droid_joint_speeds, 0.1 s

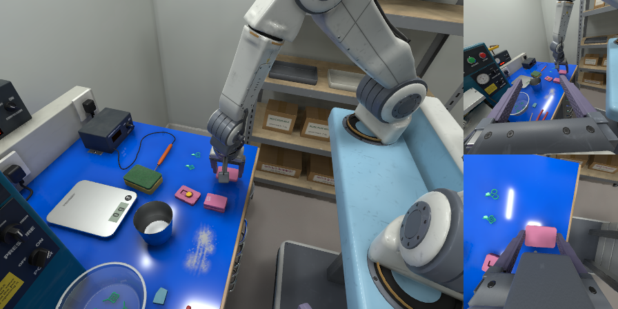R joints -25 45 119 141 -30 -32, 621 -108 803, 2 -33 -94, -100 -6 0, 65. L joints 77 25 126 47 96 14, 494 327 1081, 57 -79 -23, -82 -55 -13, 80. Torso joints 693. Camera 533 380 1344, 12 -72 -69, -97 -23 7

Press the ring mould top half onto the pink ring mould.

[-0.01, -0.14, 0.17, -0.40, 0.20, -0.29, 0.31, 0.00, 0.00, 0.00, 0.00, 0.00, 0.00, 0.00, 0.000]
